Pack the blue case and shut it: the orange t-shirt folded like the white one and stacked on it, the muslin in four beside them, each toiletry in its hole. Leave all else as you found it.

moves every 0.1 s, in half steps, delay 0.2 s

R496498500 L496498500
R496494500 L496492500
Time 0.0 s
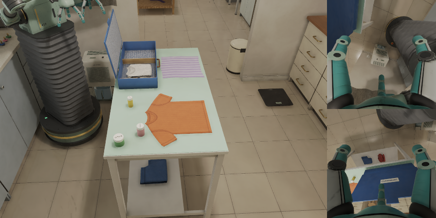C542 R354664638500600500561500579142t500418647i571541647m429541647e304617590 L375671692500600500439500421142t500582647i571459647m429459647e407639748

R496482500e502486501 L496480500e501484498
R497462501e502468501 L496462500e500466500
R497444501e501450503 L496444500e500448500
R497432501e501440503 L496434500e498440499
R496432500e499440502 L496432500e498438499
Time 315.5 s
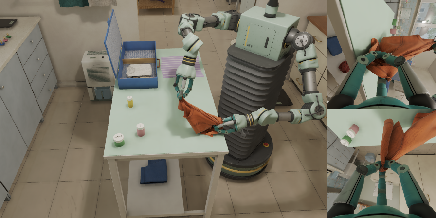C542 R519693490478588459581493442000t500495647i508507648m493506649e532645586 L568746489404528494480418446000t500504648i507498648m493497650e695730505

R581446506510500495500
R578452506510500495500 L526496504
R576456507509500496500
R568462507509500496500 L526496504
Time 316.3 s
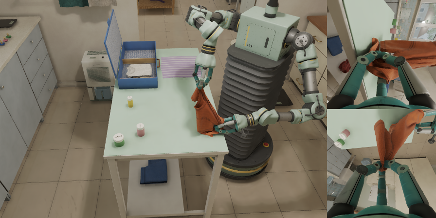C542 R541679492483593468580494441001t500495648i508507648m492506649e542633580 L569746489404527494480418446000t500504648i507498648m493497650e696730506

R507492504500500500500
hold
hold
hold
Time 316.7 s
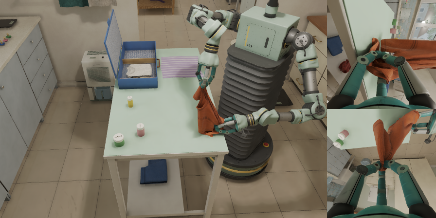C542 R544678492484594469580494441000t500495647i507507647m493506649e543632580 L569746489404527494480418446000t500504648i507498648m493497650e696730506

hold
hold
hold
hold
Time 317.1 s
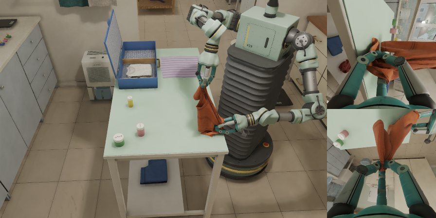C542 R544678492484594469580494441000t500495647i507507648m492506649e543632580 L569746489404527494480418446000t500504648i507498648m493497650e696730506

R508494503
L527496503
R512496503 L530496505
L533498504
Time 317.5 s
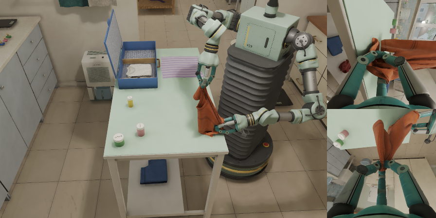C542 R544678492484594469580494441000t500495647i507507648m492506649e543632580 L569746489404527494480418446000t500504648i507498648m493497650e696730506

R514494504 L533498504
hold
hold
hold
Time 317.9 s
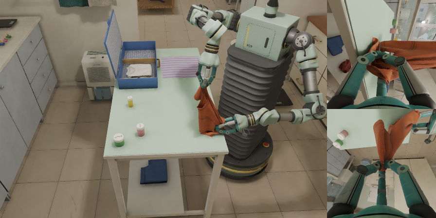C542 R544679492484594469580494441000t500495647i507507648m492506649e543632580 L570746489404527494480418446000t500504648i507497648m493497650e697730506

hold
R510494504 L530498505
R512494503 L535498505
R514494504 L537498504
R514494504 L537498504
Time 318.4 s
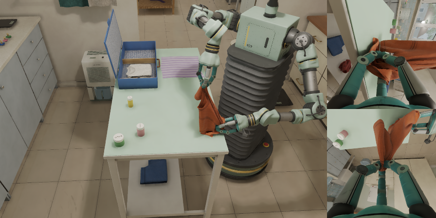C542 R545678492484594469580494441000t500495647i507507648m493506649e543632580 L570746489404527494480418446000t500504648i507497648m493497650e697730506

hold
hold
hold
hold
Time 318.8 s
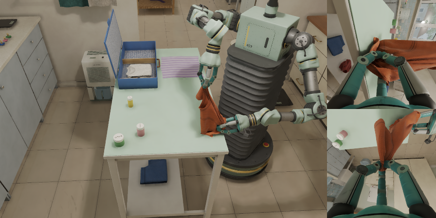C542 R546679492484594469580494441000t500495647i508507648m493506649e543632580 L571746489404527494481418446000t500504648i506497648m493497650e699729506

hold
hold
hold
hold
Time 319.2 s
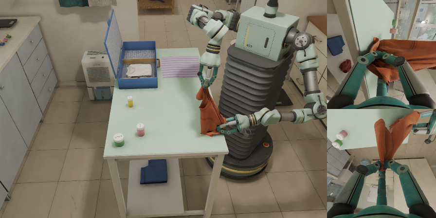C542 R546679492484594469580494441000t500495647i508507648m493506649e543632580 L571746489404527494481418446000t500504648i506497648m493497650e699729506

hold
R510492504 L532498506
R512492503 L535500505
R514492504 L537500504
R514492504 L537500504
R514492504
L535498505
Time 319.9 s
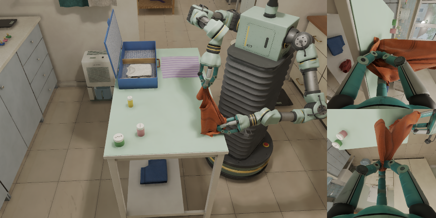C542 R546679492484594469580494441000t500495647i508507648m493506649e544632579 L572746489404527494481418446000t500504648i506497648m493497650e699729506

hold
hold
hold
hold
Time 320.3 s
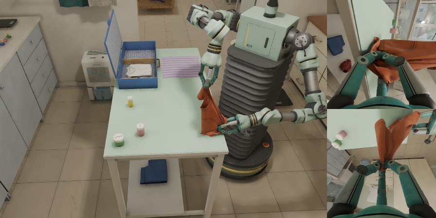C542 R547679492484594469580494441000t500495647i508507648m493506649e544632579 L573746489404527494481418446000t500504648i506497648m492498650e700729506

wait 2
R510492504 L535500505
L537500504
R512492503 L540500504
R514492504 L542500505
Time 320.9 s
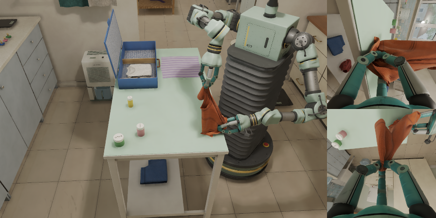C542 R547679492484594469580494441001t500495647i508507648m493506649e544632579 L573746489404527494481418446000t500504648i506497648m492498650e700729506

hold
hold
hold
R508490503
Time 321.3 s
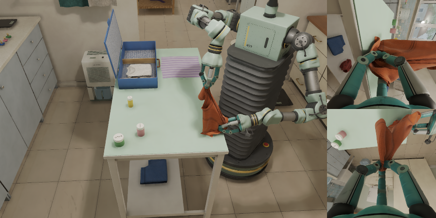C542 R548679492484594469580494441001t500495647i508507648m493506649e544632579 L574746489404527494481418446000t500504648i506497648m492498650e701729506

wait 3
R510490504 L537502504
R512492503 L539502505
R514492504 L542502505
R515490502 L542500505
R512490503
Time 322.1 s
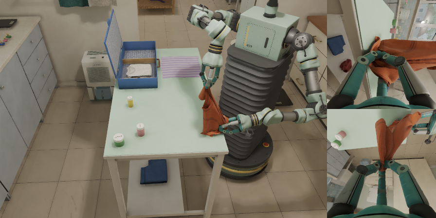C542 R548679492484594469580494441001t500495647i508507648m493506649e544632579 L574746489404527494481418446000t500504648i506497648m492499650e702729506

hold
hold
hold
hold
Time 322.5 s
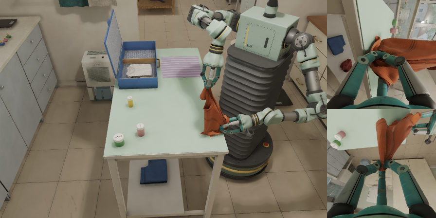C542 R549679492484594469580494441001t500495647i508507648m493506649e544631579 L575746489404527494481418446000t500504648i506497648m491499650e702729506

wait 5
R510490504 L539502505
R512490503 L542502505
R512492503 L543504506
R512492503 L543502506
R512490503 L542502505
hold
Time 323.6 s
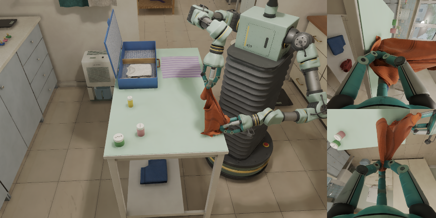C542 R550680492484594469580494441001t500495647i508507648m493506649e544631579 L576746489404527494481418446000t500504648i506497648m491500650e703729506

hold
L539502505
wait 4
R508490503 L539502505
R510490504 L542504505
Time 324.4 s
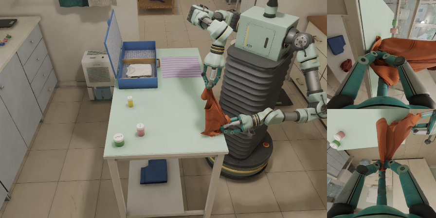C542 R550680492484594469580494441001t500495647i508507648m493506649e544631579 L576746489404527494481418446000t500504648i506497648m491500650e703729507

L543504506
R511490505 L543504506
R510490504
hold
hold
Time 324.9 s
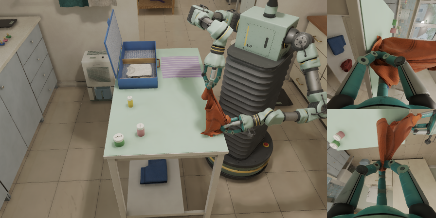C542 R551680492484594469580494441001t500495647i508507648m493506649e544632579 L577747489404527494481418446000t500504648i506497648m490501650e704729507

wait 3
R510490504 L542504505
hold
R511490505 L543506506
L543504506
R510490504
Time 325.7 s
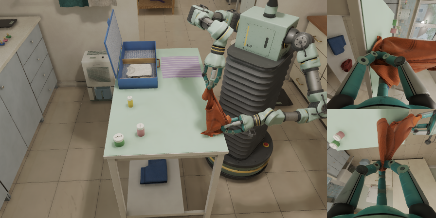C542 R551680492484594469580494441001t500495647i508507648m493506649e544632579 L577747489404527494481418446000t500504648i505497648m490502650e705729507

L541504507
R508488503
L539504505501502498500
hold
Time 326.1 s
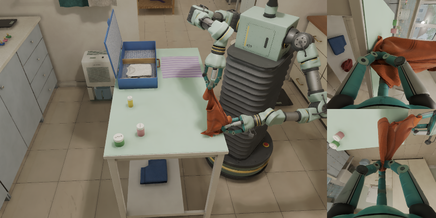C542 R552681492484594469580494441001t500495647i508507648m493506649e544632579 L578747489404527493481418446000t500504648i505496648m489504650e705728507

hold
L538502507
hold
L540502508
R508488503 L542504508
R510490504
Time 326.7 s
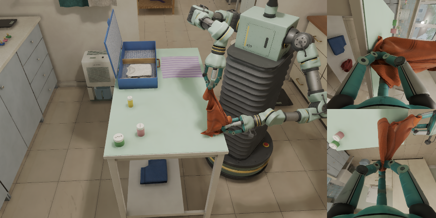C542 R552681492484594469580494441001t500495647i508507648m493506649e544632579 L578747489404526493481418446000t500504648i505496648m489504650e705729507

R512490503 L543504506
L543504506
hold
L542504508
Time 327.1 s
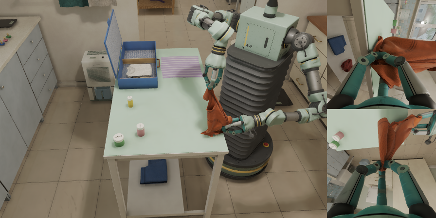C542 R552681492484594469580494441001t500495647i508507648m493506649e544632579 L578747489404526493481418446000t500504648i504496648m489504650e705729507

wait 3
L542502508
R510488504 L545504507
R511488505
L547506508
R510488504
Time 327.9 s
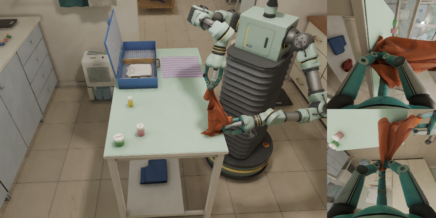C542 R552681492484594469580494441001t500495647i508507648m493506649e544632578 L579747489404526493481418446000t500504648i504496648m489505650e706728507

L545504507
hold
hold
hold
hold
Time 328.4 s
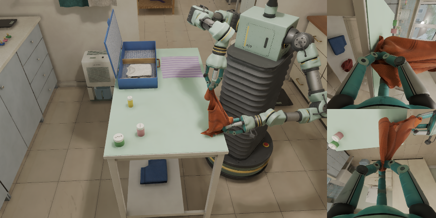C542 R553681492484594469580494441001t500495647i508507648m493506649e544632578 L579748489404526493481418446000t500505648i504496648m488506650e706728507

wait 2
R510488504 L544504509
L547504508
R512488503
L550504507
hold
L547504508
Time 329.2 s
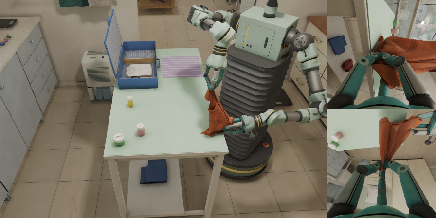C542 R553681492484594469580494441001t500495647i508507648m493506649e544632578 L579748489404527493481418446000t500505648i503496648m488507649e707728507

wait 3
R510488504 L547504508
R511488505 L549504509
L549506509
R512486503 L549504509
L549504509
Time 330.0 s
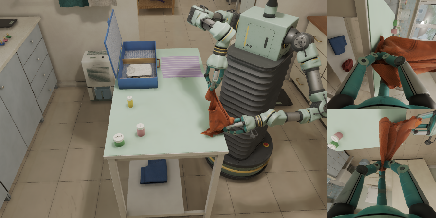C542 R554682492484594469580494441001t500495647i508507648m493506649e545632578 L580748488404527493481418446000t500505648i503496648m487507649e707728507

R510486504
hold
hold
hold
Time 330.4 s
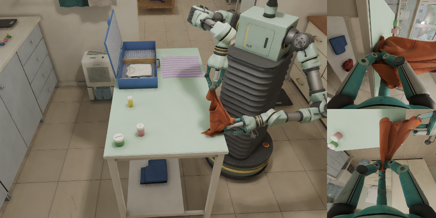C542 R555682492484594469580494441001t500495647i508507648m493506649e545632578 L580748488404527493481418446001t500504648i502495648m487508649e708728507

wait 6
R508486503 L546504510
R510486504 L549504509
R512488503 L550504510
L550504510
hold
hold
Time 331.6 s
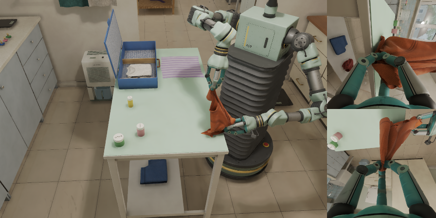C542 R555682492484594469580494441001t500495647i508507648m493506649e545632578 L581748488404527493481418446001t500504648i502495647m486509649e708728507

L546504510
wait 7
R510486504 L546502510
R511488505 L549504509
R512488503 L550504510
R512488503 L550504510
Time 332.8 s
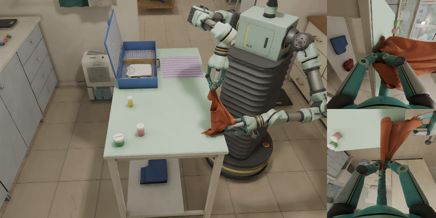C542 R555682492484594469580494441001t500495647i508507648m493506649e545632578 L581749488404527493481418446002t500504648i502494647m486510649e709728507

hold
R510492504499500502500 L506494501499500502500
hold
hold
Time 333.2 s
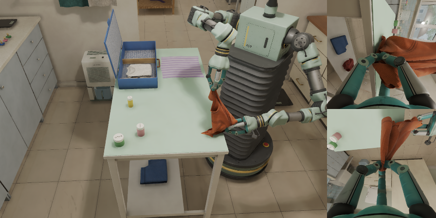C542 R556683492484594469580494441001t500495647i508507648m493506649e545632578 L582749488404527493481418446003t500503648i501494647m485511649e709728507

hold
R501492503
hold
hold
